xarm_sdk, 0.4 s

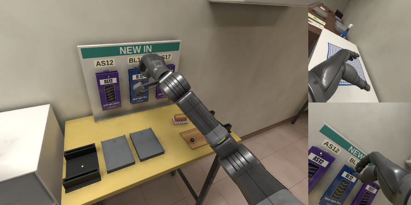R 678 -243 266, 82 0 -58, 58 0 82, 7, tips 15 34 124, 24 55 125, 6 58 126, -10 43 56, -22 42 51. L 595 319 220, 98 -1 -18, -1 -100 1, 96, tips 15 12 123, 21 -105 124, 4 -106 126, -13 -107 122, -28 -105 102. Base. Head -24 29. Camera 126 -37 501, 75 -36 -56, -40 -91 4
right.set_servo_cartesian([677.7, -243.4, 265.8, 125.2, -0.1, 90.2])
right.set_gripper_position(65)
right.move_thumb(14.7, 34.3, 124.2)
right.move_index(23.8, 54.8, 125.5)
right.move_middle(5.7, 58.5, 125.8)
right.move_ring(-10.2, 42.9, 56.0)
right.move_little(-22.0, 42.1, 50.6)
left.set_servo_cartesian([594.6, 319.0, 220.1, 175.9, -79.7, 3.6])
left.set_gripper_position(850)
left.move_thumb(15.3, 12.3, 123.0)
left.move_index(21.0, -105.0, 124.4)
left.move_middle(3.8, -106.3, 125.7)
left.move_ring(-13.1, -106.9, 121.9)
left.move_little(-28.1, -105.0, 101.8)
base.move(0.0, 0.0, 0.0)
head.move(-24.0, 28.7)

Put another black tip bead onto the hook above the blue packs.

right.set_servo_cartesian([681.9, -244.1, 261.7, 125.0, -0.2, 90.2])
right.set_gripper_position(0)
right.move_thumb(15.6, 47.2, 120.2)
right.move_index(22.5, 49.8, 123.7)
right.move_middle(6.1, 51.6, 122.5)
right.move_ring(-10.3, 43.0, 55.1)
right.move_little(-21.4, 41.7, 50.9)
left.set_servo_cartesian([594.4, 318.8, 219.9, 176.3, -79.7, 3.3])
left.set_gripper_position(846)
left.move_thumb(15.3, 12.4, 123.2)
left.move_index(21.0, -105.9, 124.4)
left.move_middle(3.9, -105.8, 125.6)
left.move_little(-28.2, -105.3, 101.8)
